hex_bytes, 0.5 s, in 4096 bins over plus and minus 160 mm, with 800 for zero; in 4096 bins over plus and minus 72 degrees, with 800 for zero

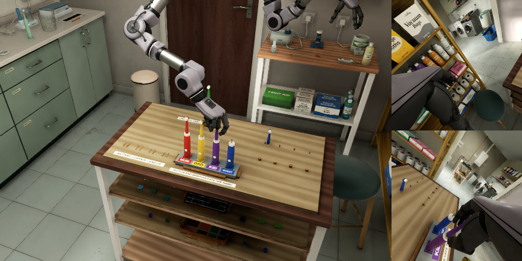R 81 752 1065, 7 99 -8, 86 -10 -50, 31, tips 15 24 124, 23 70 125, 5 70 125, -11 41 63, -27 38 57. L 676 492 1537, 0 100 0, -75 0 66, 96, tips 15 12 123, 26 -105 124, 5 -106 125, -16 -106 122, -40 -102 103. Base. Camera 953, 0 58 82, 100 0 0

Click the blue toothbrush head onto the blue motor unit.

7F681C6E7800800800A9280080080080380F8008008008008017F980D800800800800800800800800800000800800800800800800800800800800800800800800800800800800
